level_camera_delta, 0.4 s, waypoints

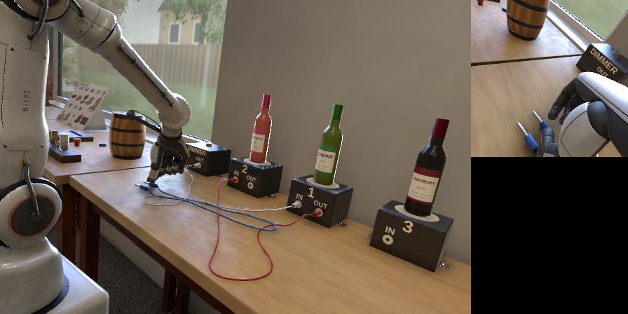R -227 328 957, -21 98 -3, 6 4 100, 7, tips 24 47 154, 25 87 156, 9 62 105, -14 57 94, -30 56 84. Base. Camera 348, 3 21 98, 99 -13 0

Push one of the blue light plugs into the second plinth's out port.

R503503500501499500501t500500500i500500500m500500499r500500499l500500500 B500500500
